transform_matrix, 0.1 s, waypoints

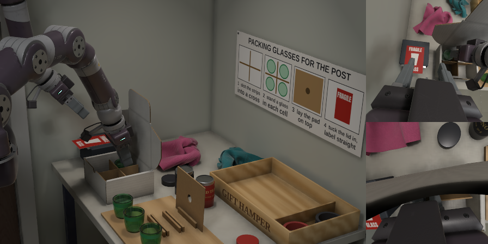R 523 133 73, 30 9 -95, -1 -100 -10, 15. L 438 274 205, 65 -7 -75, -9 -100 1, 57. Base. Camera -139 -1389 838, 46 81 -36, 87 -49 1
right matrix: 0.953 -0.014 0.303 0.523 -0.043 -0.995 0.090 0.133 0.300 -0.099 -0.949 0.073; gripper: 0.015
left matrix: 0.752 -0.091 0.653 0.438 -0.064 -0.996 -0.065 0.274 0.656 0.007 -0.754 0.205; gripper: 0.057
base: 0.000 0.000 0.000

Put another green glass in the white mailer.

right matrix: 0.952 -0.021 0.305 0.518 -0.049 -0.995 0.085 0.124 0.301 -0.096 -0.949 0.112; gripper: 0.022
left matrix: 0.749 -0.091 0.656 0.438 -0.065 -0.996 -0.064 0.275 0.659 0.005 -0.752 0.205
